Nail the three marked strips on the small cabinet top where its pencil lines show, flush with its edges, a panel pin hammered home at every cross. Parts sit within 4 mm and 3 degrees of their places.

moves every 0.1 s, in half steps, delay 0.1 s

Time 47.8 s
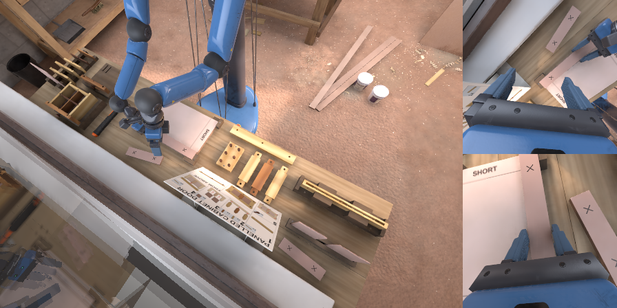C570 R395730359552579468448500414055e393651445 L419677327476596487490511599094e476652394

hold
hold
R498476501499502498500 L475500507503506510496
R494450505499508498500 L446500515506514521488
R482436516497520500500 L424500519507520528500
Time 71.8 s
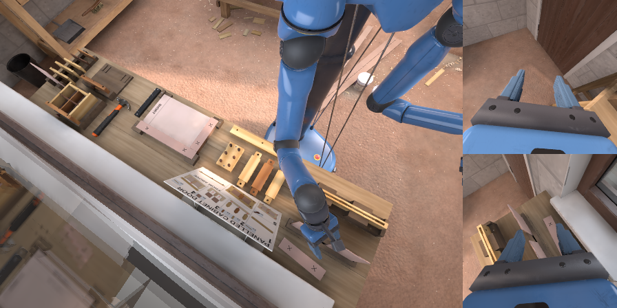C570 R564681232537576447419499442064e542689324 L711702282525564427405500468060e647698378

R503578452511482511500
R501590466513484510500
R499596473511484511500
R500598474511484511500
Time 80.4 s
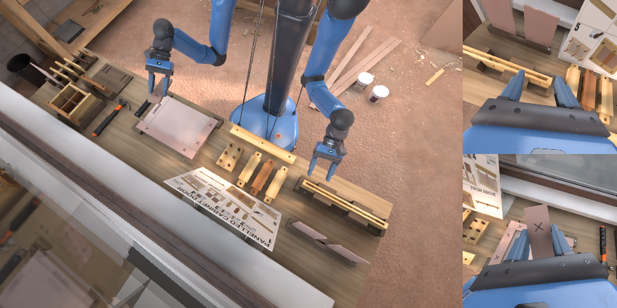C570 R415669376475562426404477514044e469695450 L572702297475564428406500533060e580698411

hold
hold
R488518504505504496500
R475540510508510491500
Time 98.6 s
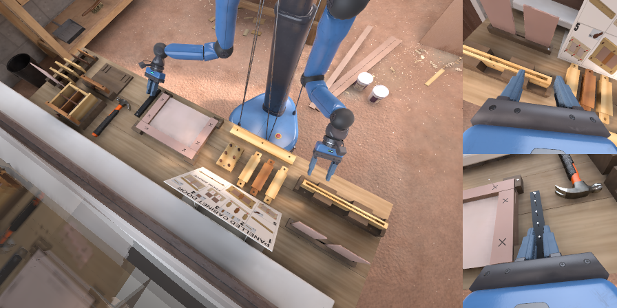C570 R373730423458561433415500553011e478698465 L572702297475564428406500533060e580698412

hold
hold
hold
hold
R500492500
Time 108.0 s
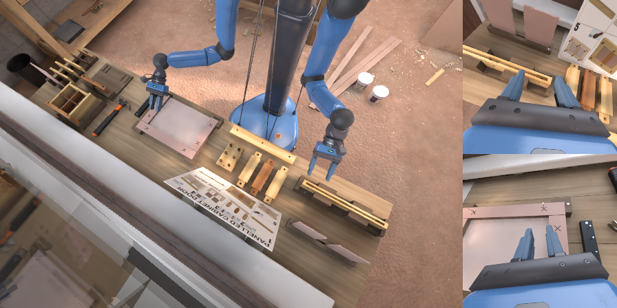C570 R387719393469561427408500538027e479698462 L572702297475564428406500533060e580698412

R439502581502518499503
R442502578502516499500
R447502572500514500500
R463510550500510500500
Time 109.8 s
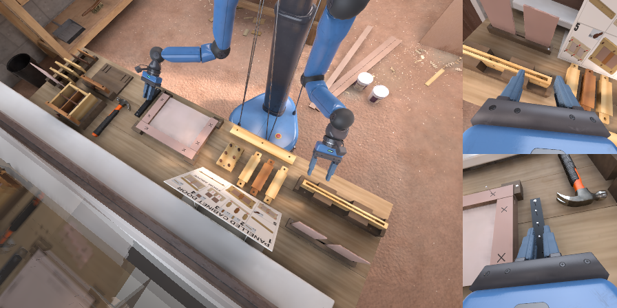C570 R370730417458562434416500554018e474697464 L572702297475564428406500533060e580698412

R500500500500500500482
hold
hold
hold
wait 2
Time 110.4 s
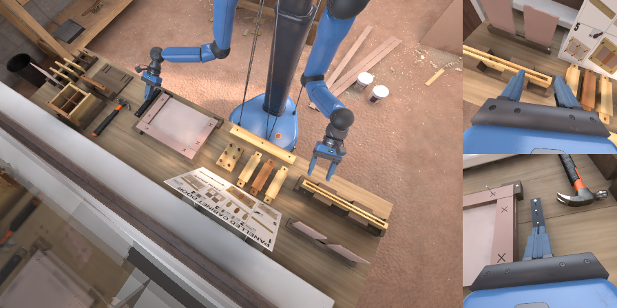C570 R370730416458562434415500553002e474697464 L572702297475564428406500533060e580698412

R500492500
R500484500
R500482500
R500480500
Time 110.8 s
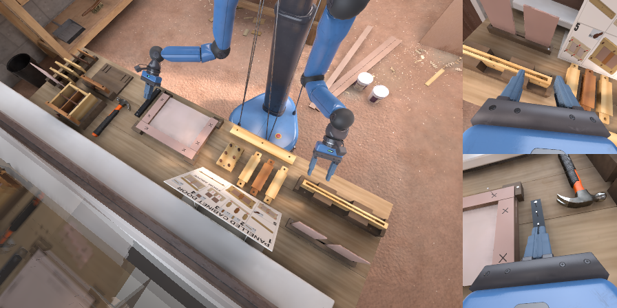C570 R370728416458562434416500553002e474697464 L572702297475564428406500533060e580698412

R501472494
R505464486500498500500
R512468463501498502500
R517478444501498502500
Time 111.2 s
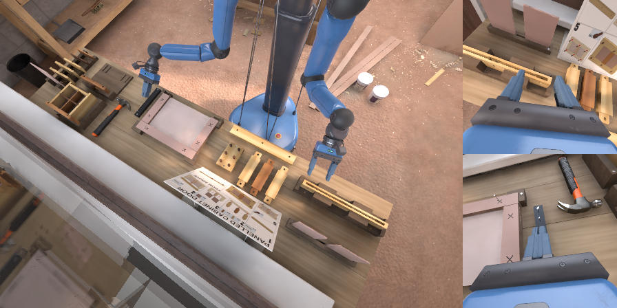C570 R370722415458562433415500553002e473697464 L572702297475564428406500533060e580698412

R516488446501496502500
R512494463
R505496481
hold
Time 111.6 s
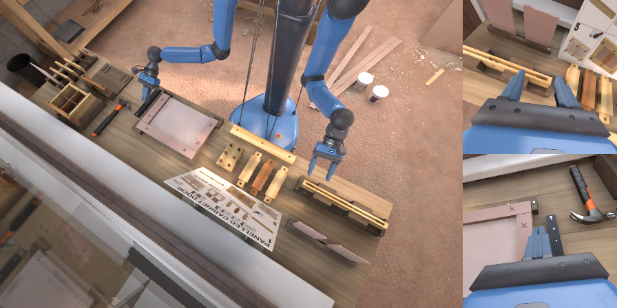C570 R373719404458562433414498551002e474697462 L572702297475564428406500533060e580698412

hold
hold
hold
R503502478
R507504454501500502500
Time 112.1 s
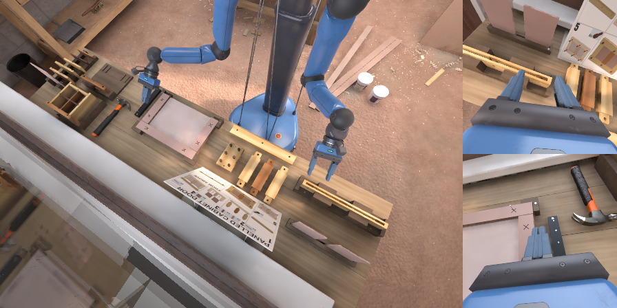C570 R373719404459562433414498551002e474697462 L572702297475564428406500533060e580698412

R508506443
R508508443500500500500
R507512454
R505516471
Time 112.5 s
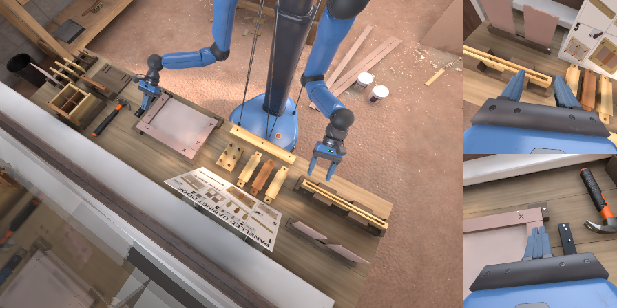C570 R375720392458562434414497551002e473697459 L572702297475564428406500533060e580698412

R502514486
R500512497
R501512502502500499500
R501512502
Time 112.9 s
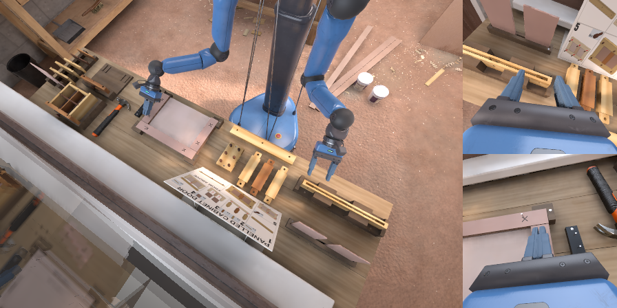C570 R375723388458562434414497551002e473697458 L572702297475564428406500533060e580698412

R501512502
R501516502503500498500
R501522502
R501524502503500495500
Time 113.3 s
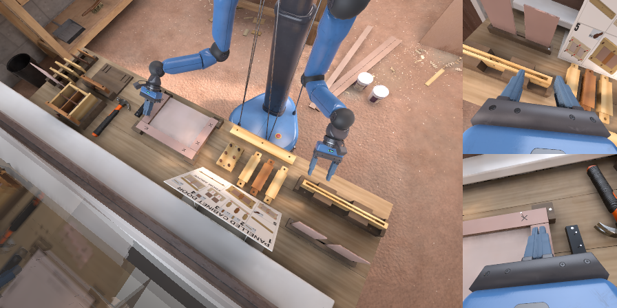C570 R375724388458562434414497552002e473697458 L572702297474564428406500533060e580698412

R500528503
R498532501506498495500
R500534500
R500534500
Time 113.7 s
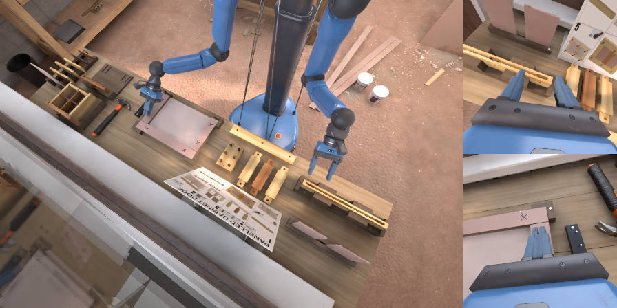C570 R375725388459562434414498551002e472696458 L572702297474564428406500533060e580698412

hold
R500532503
hold
hold
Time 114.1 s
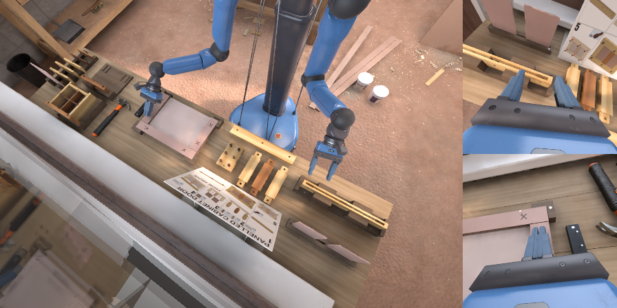C570 R375726388459562434414497551002e472696458 L572702297474564428406500533060e580698412

hold
R501528502
R500526500
hold
R498524501
R500522503
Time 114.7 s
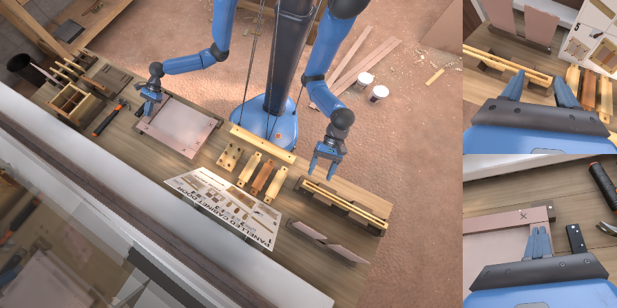C570 R375726388459563434414497551002e472696458 L572702297474564428406500533060e580698412

R500522503503502498500
R500520500
R500518500
hold
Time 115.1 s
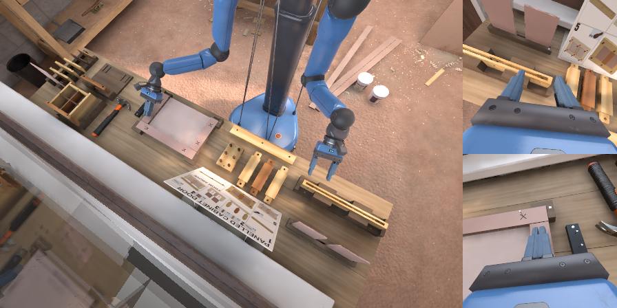C570 R375726388458563434414497552002e472697458 L572702297474564428406500533060e580698412

R498516501
R498514501
R500514500502500499500
R500512500
R498510501
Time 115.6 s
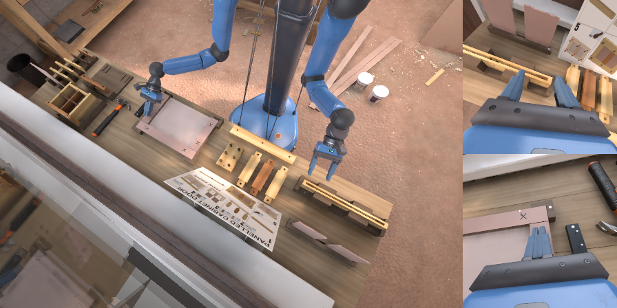C570 R375726388458563434414497552002e472697458 L572702297474564428406500533060e580698412

hold
R498508501502500499500
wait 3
R498502501500500500500
hold
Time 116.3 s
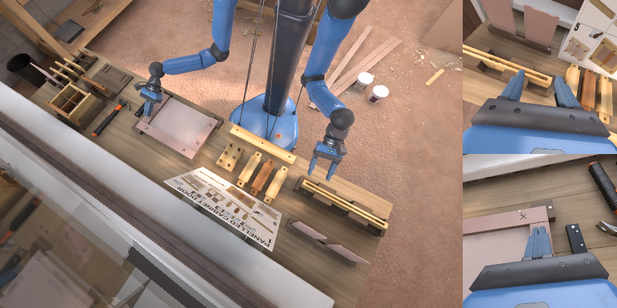C570 R375726388459563434414498551002e472697458 L572702297475564428406500533060e580698412

hold
R500502500
R500500500
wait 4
R500502500500500500516
R500506500
R501508502
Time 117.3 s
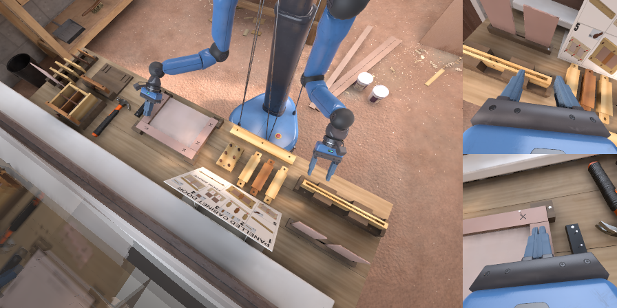C570 R375726388459563434414498551002e472697458 L572702297475564428406500533060e580698412

R501508502502500499500
hold
hold
hold
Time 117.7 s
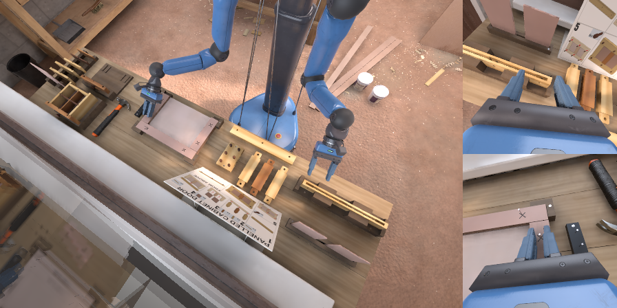C570 R375727388459563434414498551018e473697458 L572702297475564428406500533060e580698412

hold
hold
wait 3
R500492500
R502478499498500501500
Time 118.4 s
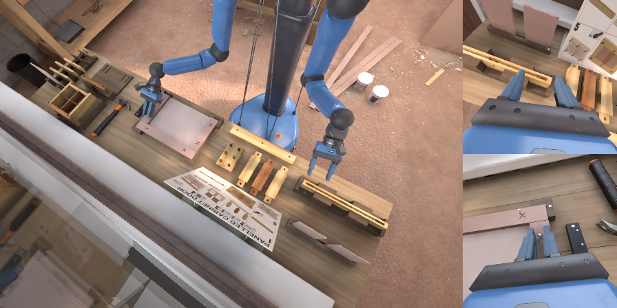C570 R375727388459563434414498551018e472697458 L572702297475564428406500533060e580698412

R502470499
R502472499
R498476507500500500503
R490482520
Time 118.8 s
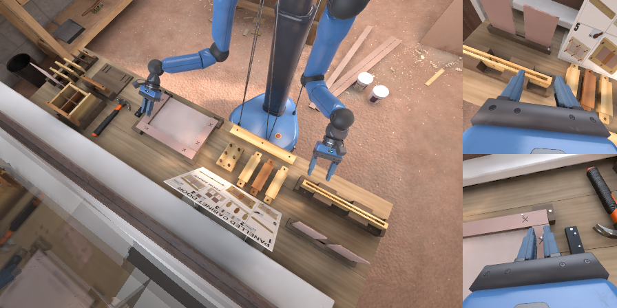C570 R375721388459562434414498551018e472697458 L572702297475564428406500533060e580698412

R481490540500502500507
R471498563500502497500
R467504574500502497504
R467504574500502497500
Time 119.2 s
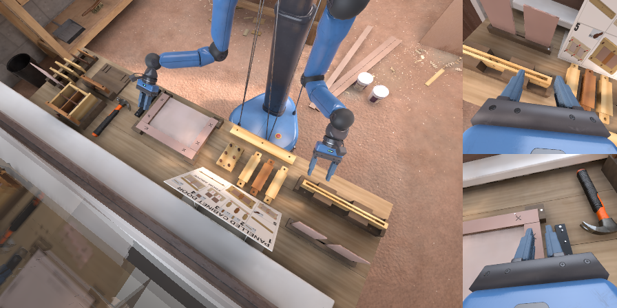C570 R372719397459563434415498552025e471696460 L572702297475564428406500533060e580698412

R473508559
R483518536
R492518516
R497508505
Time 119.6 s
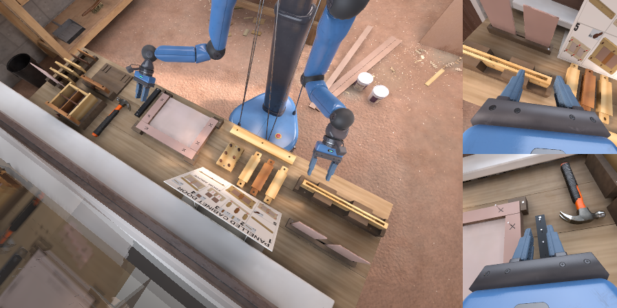C570 R366721410459564435415499553029e468696462 L572702297475564428406500533060e580698412

hold
hold
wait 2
R502516499499500498489
R503534498
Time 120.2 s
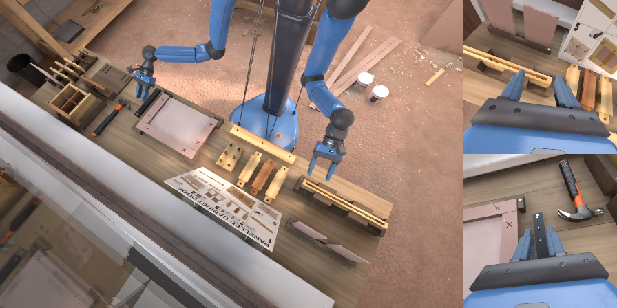C570 R365722410459564435415499553029e468696462 L572702297475564428406500533060e580698412

R504534499
R503526500
R500514500
hold
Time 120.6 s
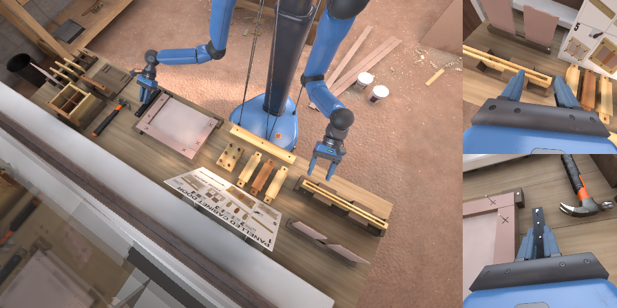C570 R366729410459563434415500553018e469696462 L572702297475564428406500533060e580698412

hold
R500498500500500500482
hold
hold
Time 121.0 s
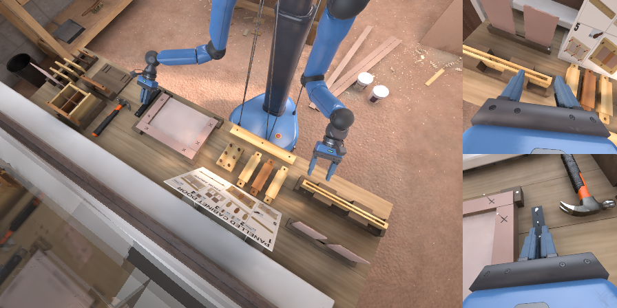C570 R366730410459564434415500553004e468696462 L572702297475564428406500533060e580698412

hold
hold
hold
R500492500
R500484500
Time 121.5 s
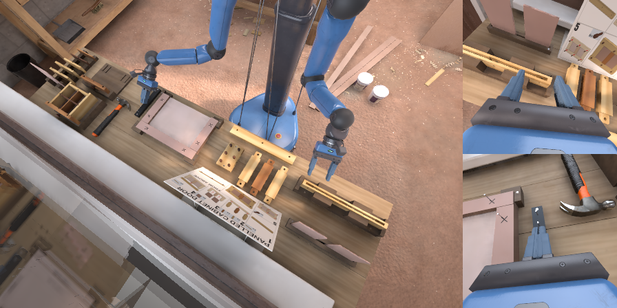C570 R366730410459564434415500553002e468696462 L572702297475564428406500533060e580698412

R500482500
R500482500
R506472495500498500500
R519464485500496500500
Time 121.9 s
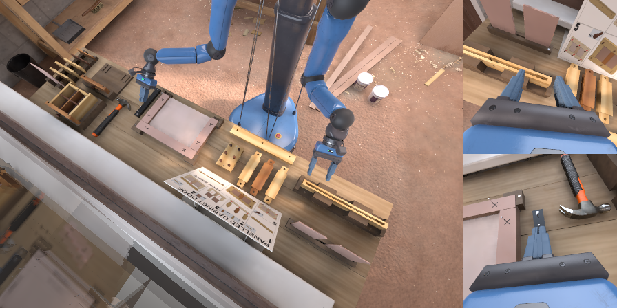C570 R366726410459563434415500553002e468696462 L572702297475564428406500533060e580698412

R544472465500488500500
R566486445500482500500
R576494435500480500500
R581496434500478500500
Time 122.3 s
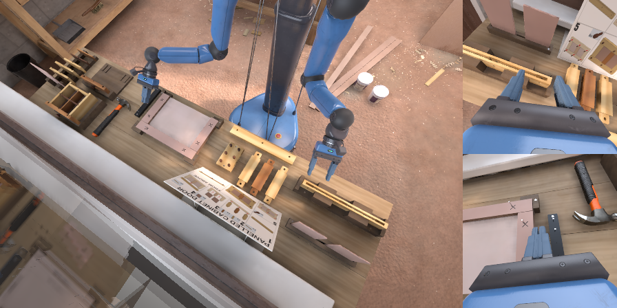C570 R375720403464564432411500546002e472697461 L572702297475564428406500533060e580698412

R581496434500478500500
R579498435500478500500
R579498435503476500500
R581496434503476500500
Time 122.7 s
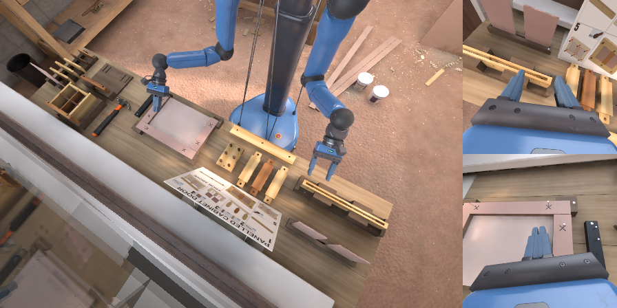C570 R393720388476564427405499531002e479698461 L572702297475564428406500533060e580698412

R581496434500478500500
R579498435500478500500
R580498437500478500500
R579496438500478500500
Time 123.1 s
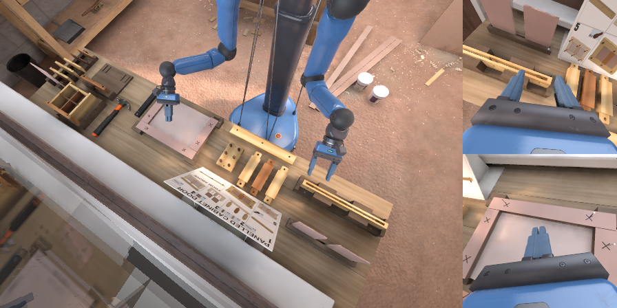C570 R411719373488565425401498514002e482698461 L572702297475564428406500533060e580698412

R576496438500480500500
R570496443500482500500
R554498458500484500500
R536498472500488500500
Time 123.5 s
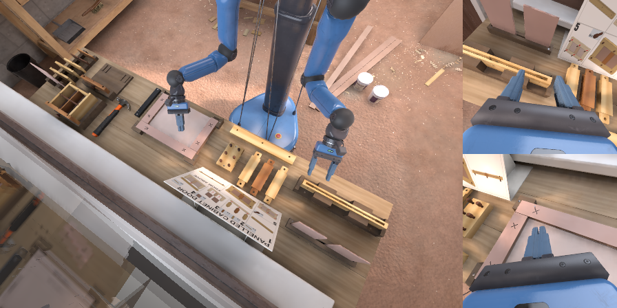C570 R428719359500566425400498498002e482698459 L572702297475564428406500533060e580698412

R517500486
R505500496
hold
hold
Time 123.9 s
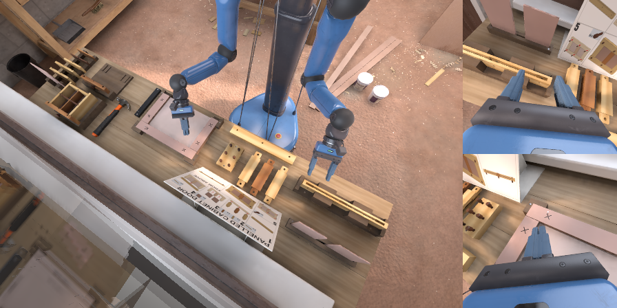C570 R433719355504566425400498493002e482698458 L572702297475564428406500533060e580698412

hold
R517500489
R534502476503500500500
R542506469
R544510468
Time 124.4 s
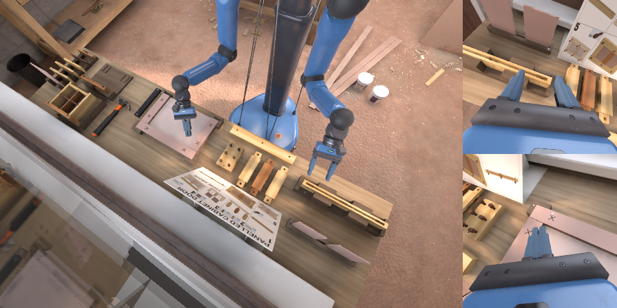C570 R436719352504566425400498493002e482698458 L572702297475564428406500533060e580698412

R534514476
R520514484
R509514493
R503512498
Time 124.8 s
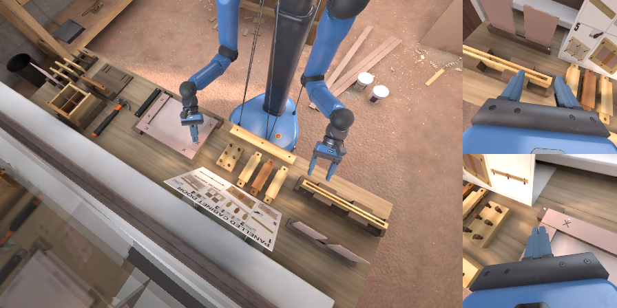C570 R444722347503567426400498493002e483698457 L572702297475564428406500533060e580698412

R501510502
R501510502502500499500
R498510501
R498514501504500499500
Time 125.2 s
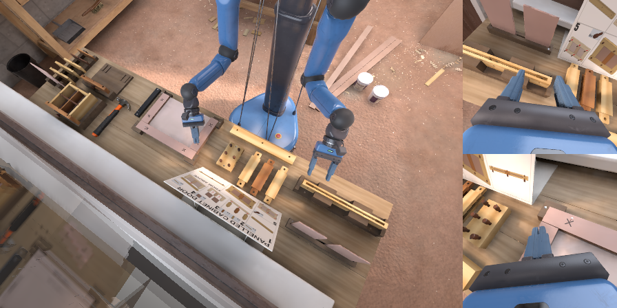C570 R444724347504567425400498493002e484698457 L572702297475564428406500533060e580698412

R498518501
R498522501
R500524503
R500528503507500499500
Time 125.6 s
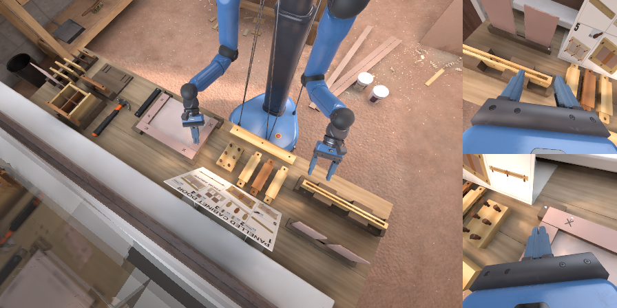C570 R444724347504566425400498493002e483698457 L572702297474564427406500533060e580698412

R500532503
R498530501
R498528501
hold
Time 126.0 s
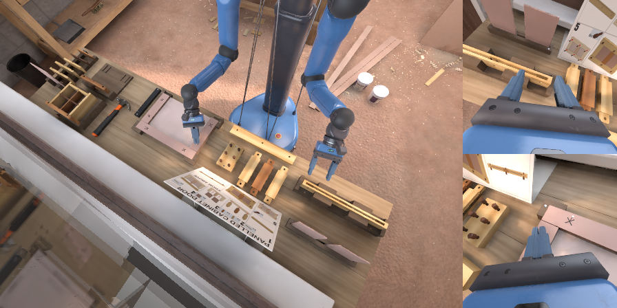C570 R444725347504567426400498493002e483698457 L572702297474564427406500533060e580698412

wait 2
R498522501
R498520501504500499500
R498518501
R498514501
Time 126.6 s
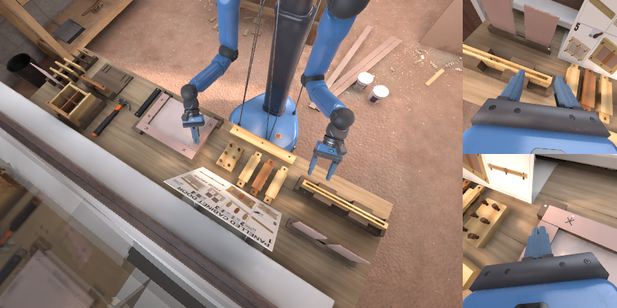C570 R444725347504567426400498493002e483698457 L572702297474564428406500533060e580698412

R498512501503500500500
R500510500
R500508500501500502516
hold
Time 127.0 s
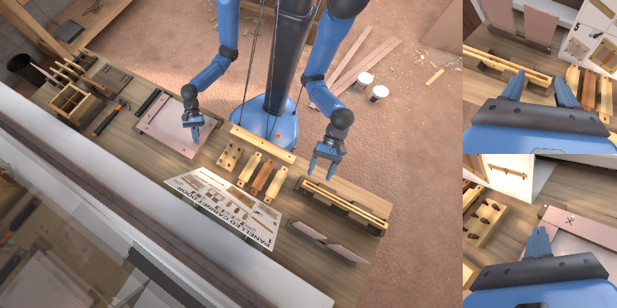C570 R444725347504567426400498493002e483698457 L572702297475564428406500533060e580698412

hold
R499502498
hold
hold
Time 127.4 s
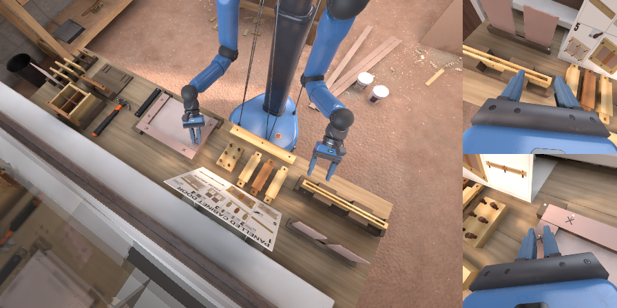C570 R444726346504567426400498493018e484698457 L572702297475564428406500533060e580698412

hold
hold
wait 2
R500498500
R500486500
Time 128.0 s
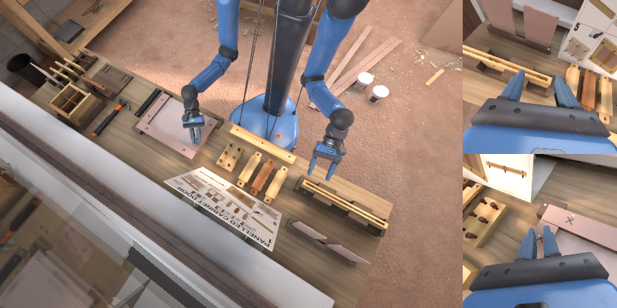C570 R444726347504567426400498493018e484698457 L572702297475564428406500533060e580698412

R500474500
R501472502499500498500
R500474503
R486478511500502500500
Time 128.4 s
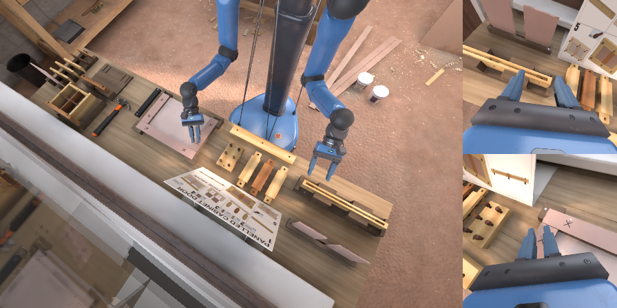C570 R444721347504567426400498493018e483698457 L572702297475564428406500533060e580698412

R466482522498508501503
R443492537500512500500
R425500551500516500500
R416502558500518500500
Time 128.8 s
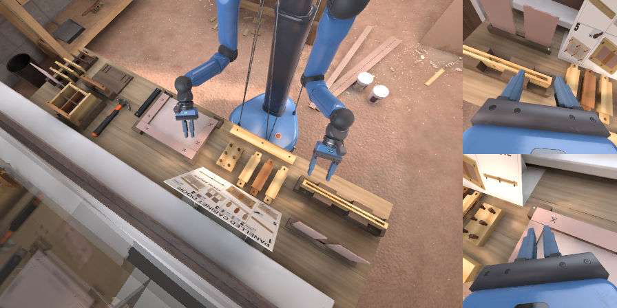C570 R434718353499567425400498500018e483698458 L572702297475564428406500533060e580698412

R414502559500520500504
R413502558500520500500
R413502558500520500500
R413500558500518500500
